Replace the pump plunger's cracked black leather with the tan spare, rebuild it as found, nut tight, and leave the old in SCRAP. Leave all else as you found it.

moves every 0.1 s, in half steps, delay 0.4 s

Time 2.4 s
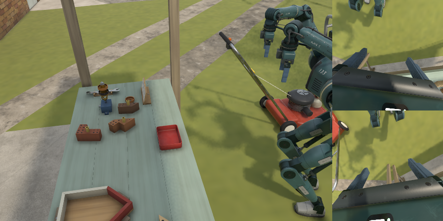C535 R641666624501600500475500403110e700624667 L632654533500600499474499403110e686627490

hold
R500496500 L500496500
R500484500e500484500 L500484500e500484500
R500470500e500468500 L500470500e500468500
R500458500e500458500 L500458500e500458500
R500450500e499458497 L500450500e501456503
R500450500e499458497 L500450500e500456504
R500458500e500460500 L500458500e500460500
R500460500e500460500 L500462500e500460500
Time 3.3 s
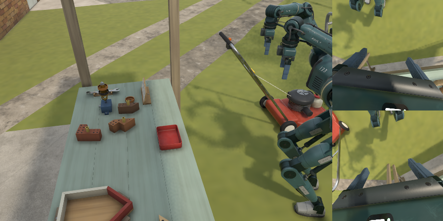C535 R641661624501600500475500403110e700621667 L632649533500600499474499403110e686624490

R500462500e500460500 L500462500e500460500
R500460500e500460500 L500458500e500460500
R500460500e500460500 L500458500e500460500
R500462500e500460500 L500462500e500460500
R500462500e500460500 L500462500e501460498
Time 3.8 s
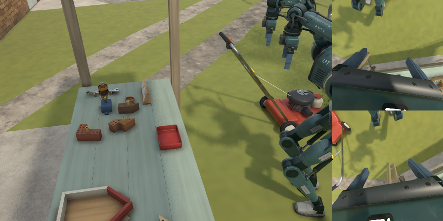C535 R641648624500600500475500403110e700610667 L632637533500600499474499403110e686612491

R500464500e501460503 L500464500e499462497
R500474500e500462504 L500474500e500466493
R500488500
hold
hold
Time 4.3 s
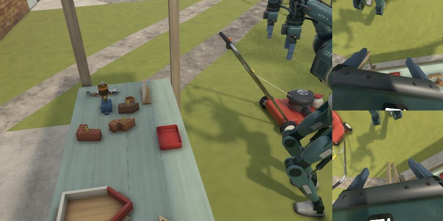C535 R641639624501600500475500403110e700599667 L632627533500600499474499403110e686601491

hold
hold
hold
B503499502
R500500500 B508498506
B515497512
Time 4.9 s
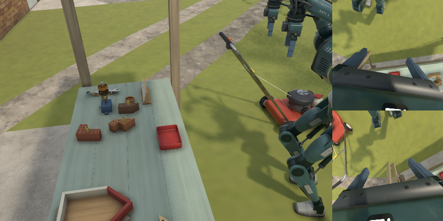C535 R641635624501600500475500403110e700594667 L632623533500600499474499403110e686597490

B521496517
B528494522
B533493526
B539492531
B544491535
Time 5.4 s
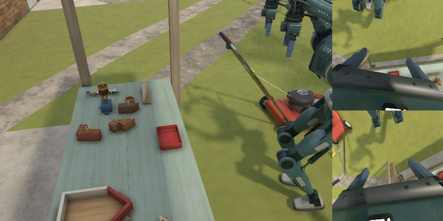C535 R636635623500600500477500403110e696594668 L630623532499600499477499403110e685597491

B549490539
B554489542
B558489545
B561489548
B564488551
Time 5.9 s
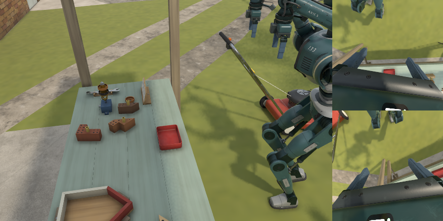C535 R616635621500600500487500401110e670594671 L619623529500600499486499401110e678597494

B567488553
B569488554
B570487555
B571487556
B571487557
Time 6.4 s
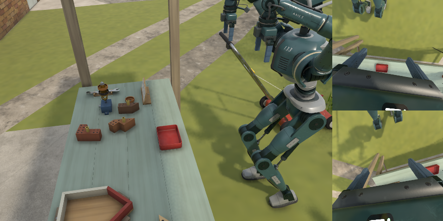C535 R578635611500600500507500400110e625594671 L598623521500600499506499400110e665597498

B571487556
B570487555
B568488554
B566488552
B563488550
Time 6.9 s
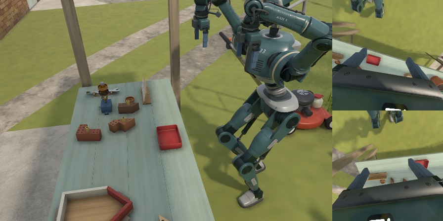C535 R539635591500600500528500404110e573594660 L578623508500600499527499404110e648597499

B560489548
B557490545
B553490542
B548490538
B542491534
